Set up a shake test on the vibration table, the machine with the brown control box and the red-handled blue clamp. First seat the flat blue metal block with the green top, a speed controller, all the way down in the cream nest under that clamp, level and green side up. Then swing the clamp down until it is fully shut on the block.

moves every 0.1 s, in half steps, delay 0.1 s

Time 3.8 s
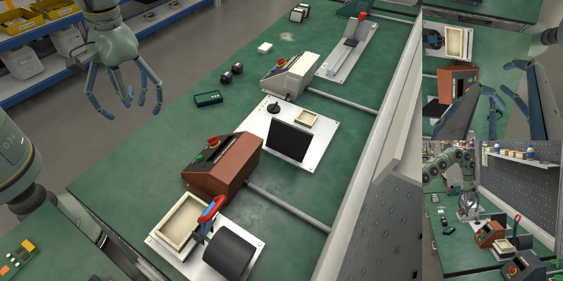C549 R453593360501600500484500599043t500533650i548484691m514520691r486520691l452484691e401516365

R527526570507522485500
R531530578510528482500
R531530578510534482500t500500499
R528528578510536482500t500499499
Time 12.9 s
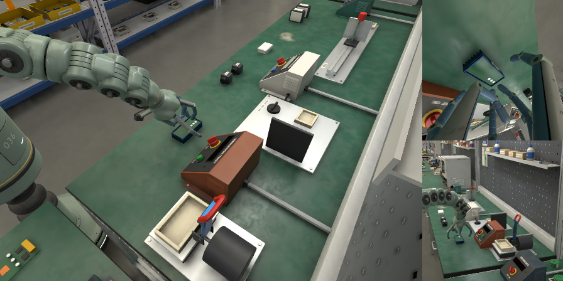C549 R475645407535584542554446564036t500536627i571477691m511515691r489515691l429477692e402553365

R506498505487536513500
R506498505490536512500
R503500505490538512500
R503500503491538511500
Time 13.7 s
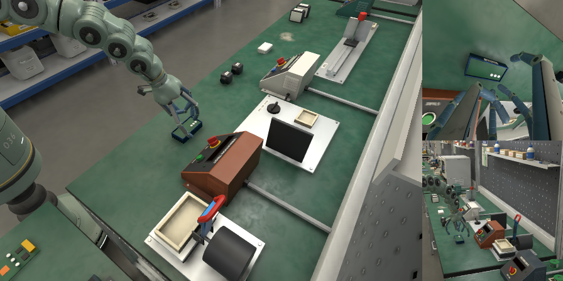C549 R477645406535593513587462531036t500536628i571477691m511515691r489515691l429477692e406544388

R501502498499540504500
R503500497499540502500
R501500498497538500500
R500500500498538499500
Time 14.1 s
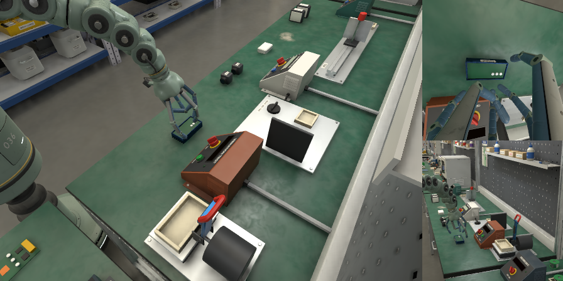C549 R477645405535594504593465508036t500536628i571477691m511515691r489515691l429477692e406544392

R500500500500540497500
R498500499498540496500
R498500499498538493500t500500499
R499498502498538493500
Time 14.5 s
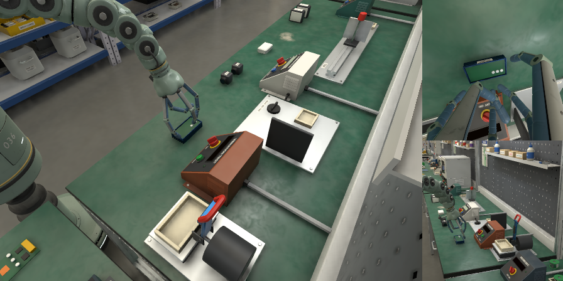C549 R477645404536593492591463479036t500536628i571477691m511515691r489515691l429477692e405545400

R499498502496538492500
R499500502495536491500
R497498503495532491500
R497498503496526492500
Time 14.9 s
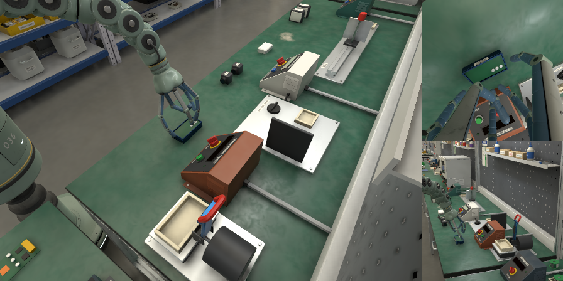C549 R477645404538591481581458460036t500536627i571477691m511515691r489515691l429477692e405547405

R499500502497518495500
R500502500497510497500
hold
R498502499498502499500
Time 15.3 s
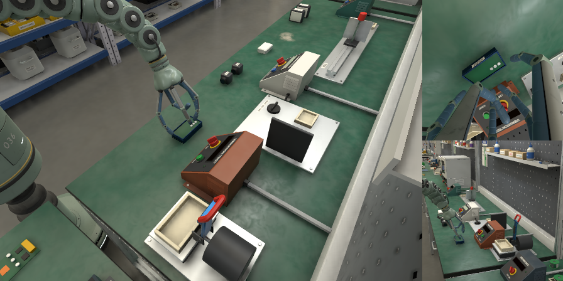C549 R477644404538589474573454449036t500536627i571477691m511515691r489515691l429477692e404549409

hold
Rt500500499
hold
R500506500
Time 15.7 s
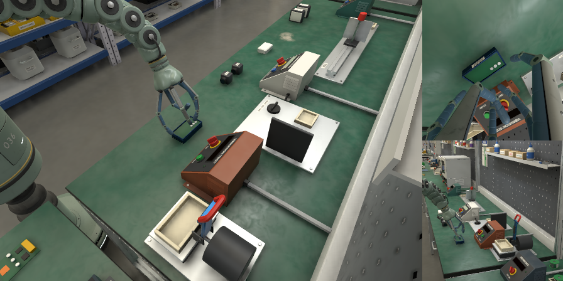C549 R477644404539588473572453449036t500536626i571477691m511515691r489515691l429477692e404549409

R502516501
R502524501
R502530501500502500500t500499499
R502526501
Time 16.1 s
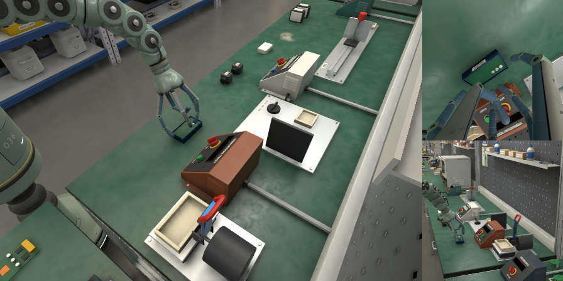C549 R477649404538588473572453449036t500536625i571477691m511515691r489515691l429477692e405553409

R502522501
R500514500
hold
hold
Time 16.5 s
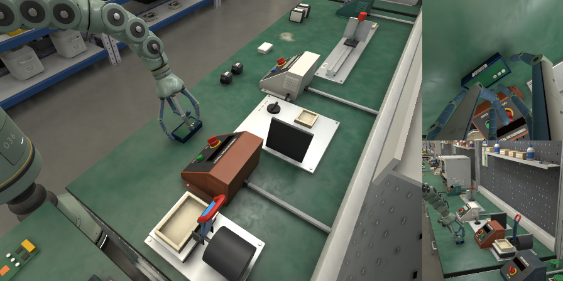C549 R477652404538588473572453449035t500535625i571477691m511515691r489515691l429477692e405556409

Rt500500499
hold
Rt500499499i489504500l511504500
Ri482506501l518506501
Ri482506500l518506500
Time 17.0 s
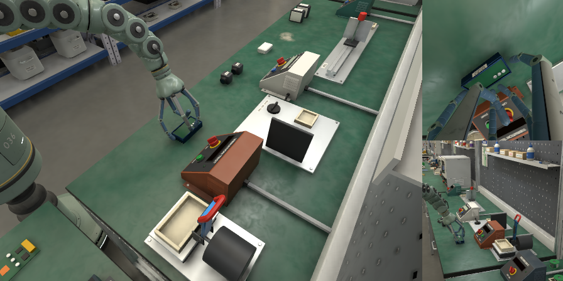C549 R477652404538588473572453449035t500534623i560480692m511515691r489515691l439480692e405556409

Rt500499499i483505499l518506499
Ri482506499l518506499
hold
hold
Rt500500499
hold
Rt500499499
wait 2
R500484497
R501464490
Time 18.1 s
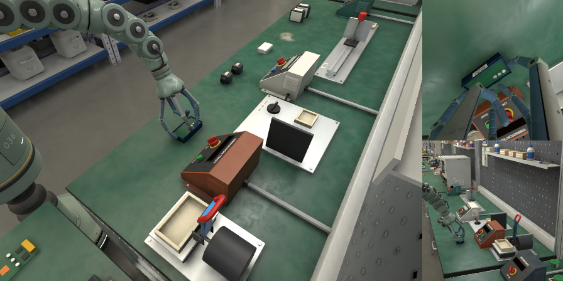C549 R477652404538588473572453449034t500532621i558481692m511515691r489515691l441481692e405555409

R500434479
R498412465
R497404445
R499410429
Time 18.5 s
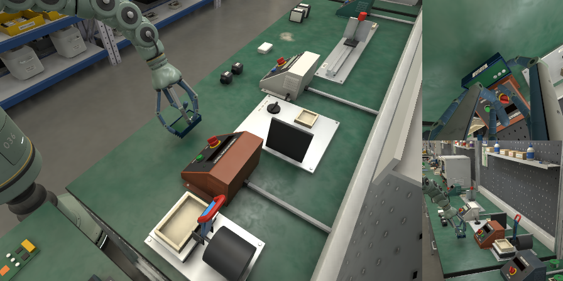C549 R477635397539588473572452449034t500532621i558481692m511515691r489515691l441481692e402540405

R496432411
R496452395
R496472387499500502500
R495486384
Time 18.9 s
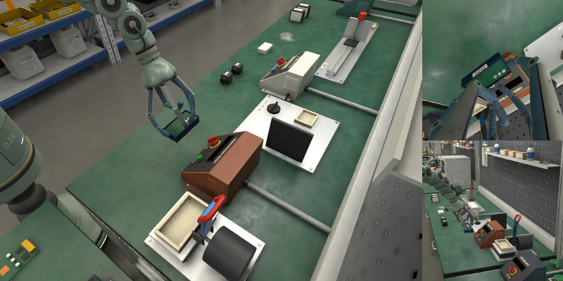C549 R476624376539588473572453449034t500532621i558481692m511515691r489515691l441481692e400529393

R495496384
R495498384
R495498384
R495496384
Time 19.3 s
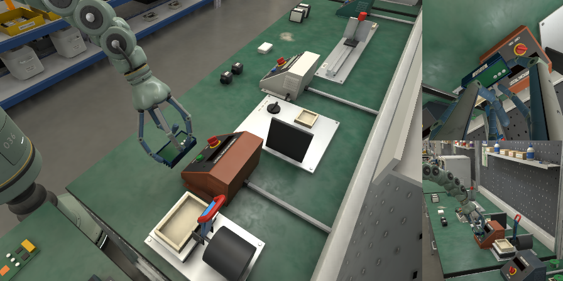C549 R476624351539588473572453449034t500532621i558481692m511515691r489515691l441481692e401526376

R495496381
R497498382
R504506386
R515516392
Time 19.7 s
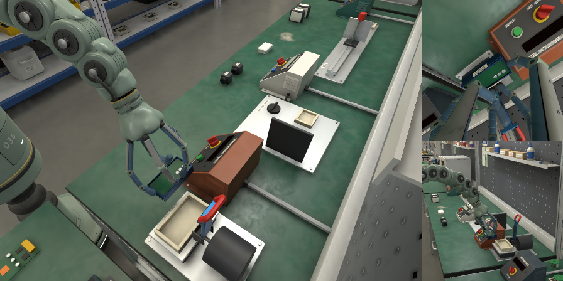C549 R475624327538588473572453449034t500532621i558481692m511515691r489515691l441481692e401528358

R528526411
R536530436
R534526463
R522518480
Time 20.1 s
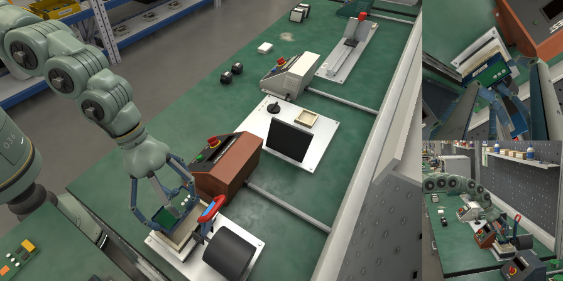C549 R482630312538589473572454449034t500532621i558481692m511515691r489515691l441481692e406539348

R509508495498498499500
R506498500
R502498501500500497500
R500498500
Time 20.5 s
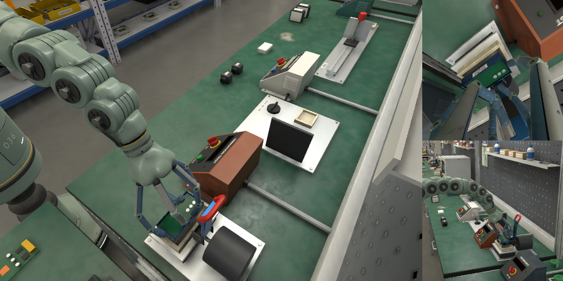C549 R483631311538588473572453449034t500532621i558481692m511515691r489515691l441481692e407541348

hold
hold
R500500500
R503502503
R505506504
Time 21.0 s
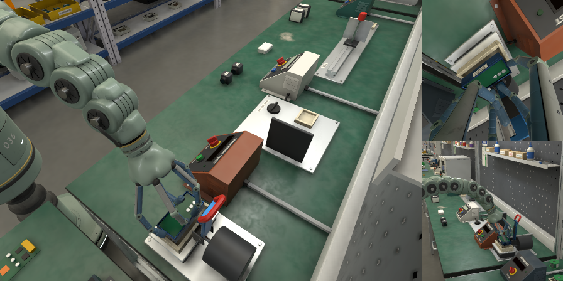C549 R483631311539588473572453449034t500532621i558481692m511515691r489515691l441481692e407541348

R505508504
R503510503
R502512501
R500512500
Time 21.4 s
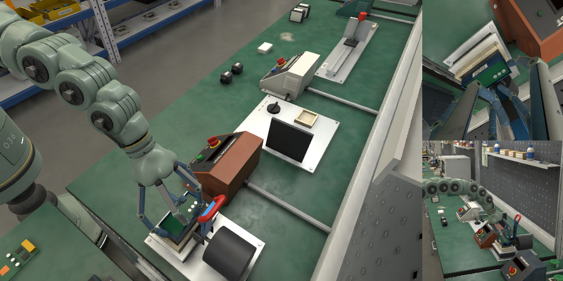C549 R484633311539588473572453449034t500532621i558481692m511515691r489515691l441481692e408543348

R498512499
R499510502
R499510502
R500510500
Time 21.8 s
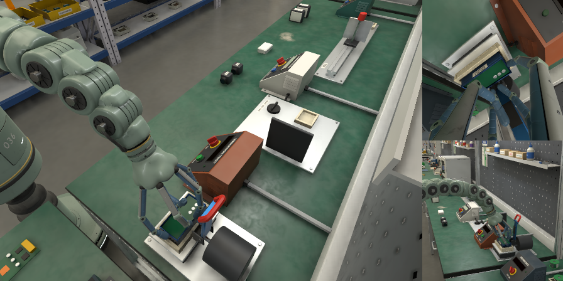C549 R484635312539588473572453449034t500532621i558481692m511515691r489515691l441481692e408545348

R500510500
R500506500
R500502500
hold
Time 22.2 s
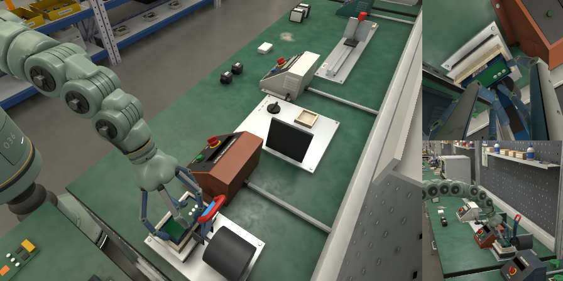C549 R484637311539588473572453449034t500532621i558481692m511515691r489515691l441481692e408546348

hold
Rt500503504i514496500l486496500
Ri518494498l482494498
Ri518494498l482494498
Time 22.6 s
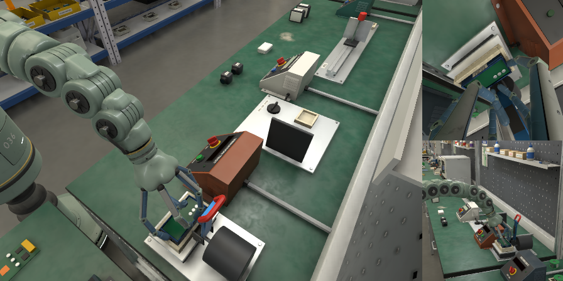C549 R484637311539588473572453449034t500533622i560481692m511515691r489515691l440481692e408546348

Rt500501502i509497499l487496498
Ri497501500l502501500
Rt500501501i492502501l508503501
Rl509503501
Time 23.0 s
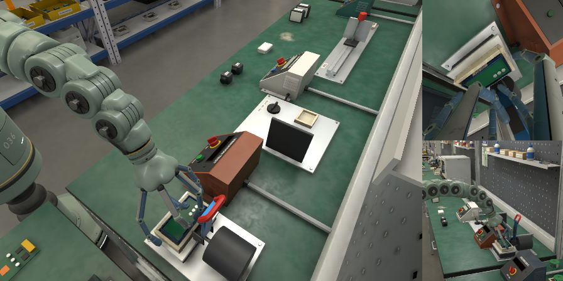C549 R484637311539588473572453449036t500535627i574476691m511515691r489515691l424475691e408546348

Ri496501501
hold
hold
R499486502
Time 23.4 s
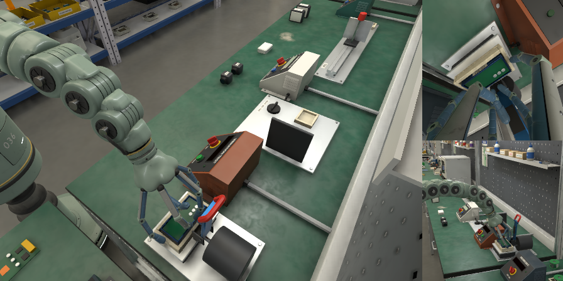C549 R484637311539588473572453449036t500536627i569478692m511515691r489515691l431477691e408546348

R499466502l501500500
R499436502497500497500
R501414498494500492500
R505398497490500487500
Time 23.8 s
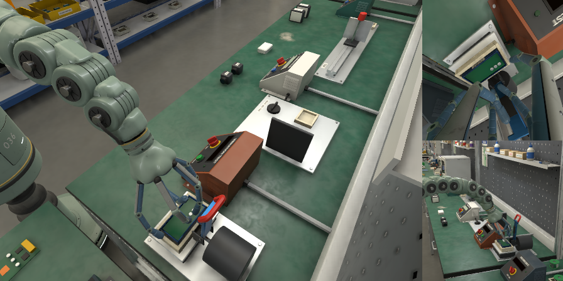C549 R484625311542586471571449451036t500536627i568478692m511515691r489515691l431478691e405537349

R511398493487500481500
R519394490484500479500
R519404487485502480500
R537418474487500481500
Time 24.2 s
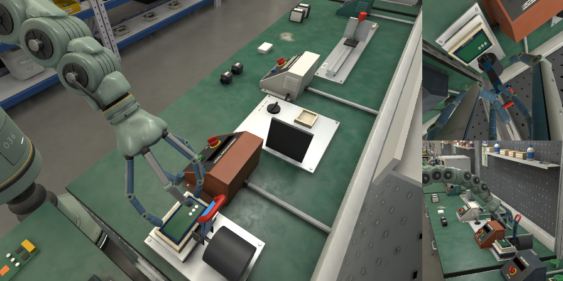C549 R488603309554576463562435457036t500536627i568478692m511515691r489515691l431478691e399524353

R551450464489500485500
R557480459
R552500463497500495500
R540522471
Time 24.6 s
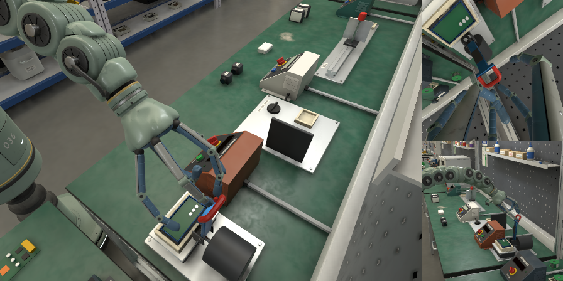C549 R498595302558571459558429459036t500536627i568478692m511515691r489515691l431478691e402527351

R525536482
R511538493
R503526497
R500514500
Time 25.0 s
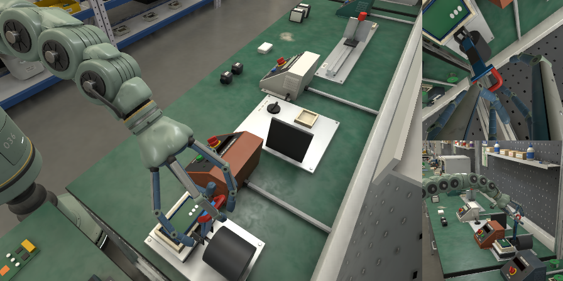C549 R502602299559570459557428460036t500536627i568478692m511515691r489515691l431478691e407538348

Rt500500499
hold
hold
hold
R493498505
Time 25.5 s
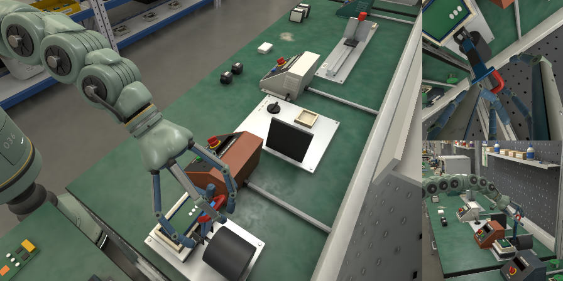C549 R502603299559569459557428460036t500536626i568478692m511515691r489515691l431478691e407538348

R485496511t500499499
R475490518502500501500
R467488524502500504500
R453492531505500509500m499499501r501499501
